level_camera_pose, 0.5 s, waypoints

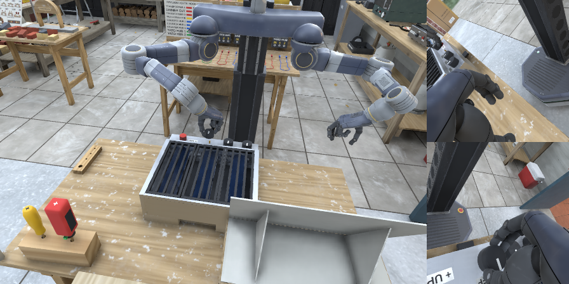R 6 601 856, 0 100 1, 81 -1 59, 31, tips 15 23 124, 24 69 125, 5 69 125, -10 43 56, -22 42 51. L 512 588 813, 0 100 0, 88 0 -48, 52, tips 15 -13 124, 24 -81 125, 6 -80 125, -10 -40 66, -21 -39 60. Base. Camera 761, 2 61 79, 100 -4 0
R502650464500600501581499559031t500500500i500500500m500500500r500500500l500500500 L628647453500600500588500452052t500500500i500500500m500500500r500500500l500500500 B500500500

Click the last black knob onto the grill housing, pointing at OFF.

R503655464500600500581500559016t504536486i498480494m500482493
